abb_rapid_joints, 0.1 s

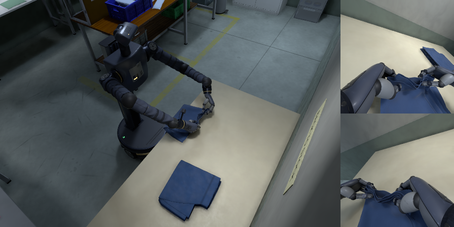R joints 107 18 -147 74 46 19 148, 665 -29 882, -16 81 -56, 97 3 -23, 0, tips 14 44 122, 19 60 126, 3 58 125, -12 53 122, -27 55 109. L joints 47 26 -35 78 70 -59 50, 663 78 883, -11 -83 -55, -97 -3 23, 0, tips 16 -44 122, 20 -60 126, 4 -58 125, -12 -53 122, -28 -54 109. Torso joints 616. Base. Camera 1152 -858 2147, -42 48 -77, 80 59 -7
T_ROB_R: MoveAbsJ [107.5,18.1,-147.4,74.3,45.5,18.7,148.1], vmax, fine, tool0;
T_ROB_R: g_MoveTo 0.5;
T_ROB_R: Set_thumb [13.8,43.6,121.9];
T_ROB_R: Set_index [19.3,59.7,125.5];
T_ROB_R: Set_middle [3.1,58.4,124.9];
T_ROB_R: Set_ring [-12.4,52.8,122.1];
T_ROB_R: Set_little [-27.2,54.7,109.5];
T_ROB_L: MoveAbsJ [47.3,26.3,-34.7,78.3,69.5,-58.8,49.5], vmax, fine, tool0;
T_ROB_L: g_MoveTo 0.0;
T_ROB_L: Set_thumb [15.6,-44.3,122.1];
T_ROB_L: Set_index [20.2,-60.4,126.1];
T_ROB_L: Set_middle [3.5,-57.8,125.1];
T_ROB_L: Set_ring [-12.2,-53.2,122.2];
T_ROB_L: Set_little [-27.9,-54.4,109.4];
Set_torso [615.6];
Set_base [0.0,0.0,0.0];

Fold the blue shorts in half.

T_ROB_R: MoveAbsJ [105.5,16.9,-147.8,71.2,44.6,20.2,149.7], vmax, fine, tool0;
T_ROB_R: g_MoveTo 0.6;
T_ROB_R: Set_thumb [18.7,67.5,109.5];
T_ROB_R: Set_index [19.6,40.9,117.8];
T_ROB_R: Set_middle [4.0,50.2,121.0];
T_ROB_R: Set_ring [-12.3,52.4,121.9];
T_ROB_R: Set_little [-27.3,54.6,109.5];
T_ROB_L: MoveAbsJ [47.3,25.5,-34.9,75.8,70.1,-58.4,47.8], vmax, fine, tool0;
T_ROB_L: Set_thumb [19.0,-68.9,109.4];
T_ROB_L: Set_index [20.1,-40.6,118.0];
T_ROB_L: Set_middle [4.3,-49.3,121.1];
T_ROB_L: Set_ring [-12.0,-53.0,121.7];
T_ROB_L: Set_little [-27.8,-55.1,109.4];
Set_base [-0.2,0.0,0.0];
